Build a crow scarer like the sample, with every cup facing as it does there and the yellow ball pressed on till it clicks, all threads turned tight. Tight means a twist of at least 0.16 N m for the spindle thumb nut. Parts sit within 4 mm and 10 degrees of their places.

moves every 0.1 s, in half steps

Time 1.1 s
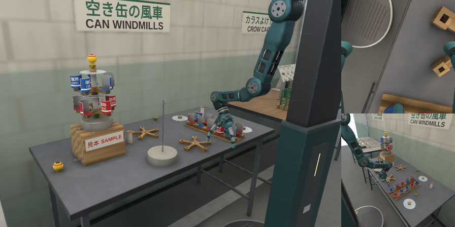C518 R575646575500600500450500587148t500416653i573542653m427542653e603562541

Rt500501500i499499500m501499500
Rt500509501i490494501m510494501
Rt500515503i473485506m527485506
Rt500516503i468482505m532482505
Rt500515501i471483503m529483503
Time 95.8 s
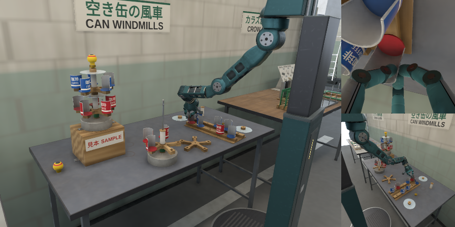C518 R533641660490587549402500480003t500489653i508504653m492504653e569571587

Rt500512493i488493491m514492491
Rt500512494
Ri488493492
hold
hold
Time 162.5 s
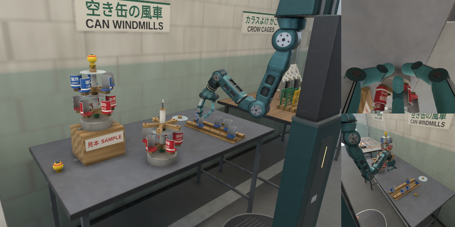C518 R548615590475594479522484404015t500484652i513508652m487508652e612591551

R582522544489558489500
R591524547489566489500
R591526547491568488500
R588524543495568488500
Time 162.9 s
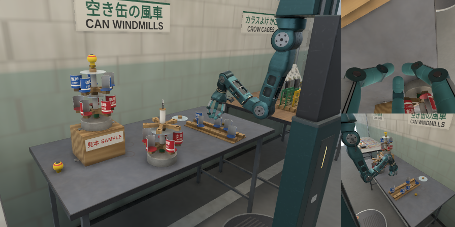C518 R566620600473595483476477406015t500484652i513508652m487508652e617592550

R586524539497568490500
R584526538498568492500
R584528534498570492500
R577530526500568494500
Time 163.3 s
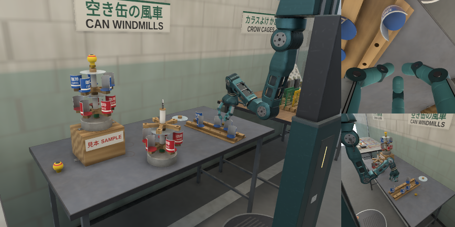C518 R585625608473596495432477430015t500484652i513508652m487508652e621593548

R567532518500562494500
R547530510498546496500
R526526503496528498500
R510516499498512500500
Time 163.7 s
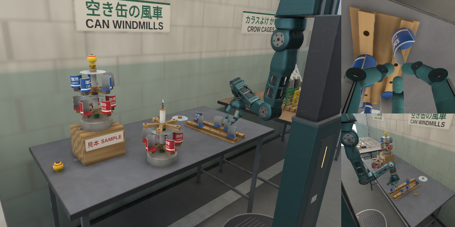C518 R595632611474597502412478458015t500484652i513508652m487508652e623593546

hold
hold
hold
hold
R502518500
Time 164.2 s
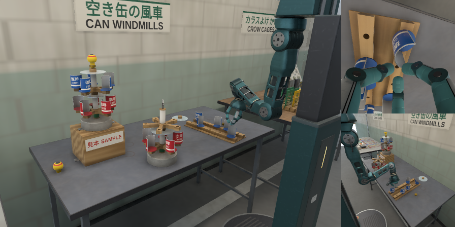C518 R596632611474597503411478459015t500484652i513508652m487508652e623593546

R504536500
R504542500
R502534500
R502520498
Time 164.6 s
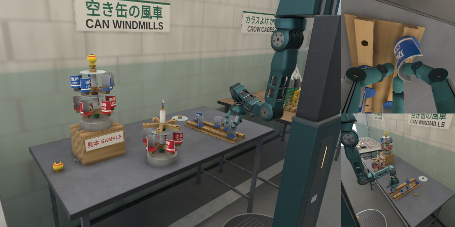C518 R596640611474597502412477459015t500484652i513508652m487508652e624593544

hold
R500500500
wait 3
Rt500505500i496498500m504498500
hold
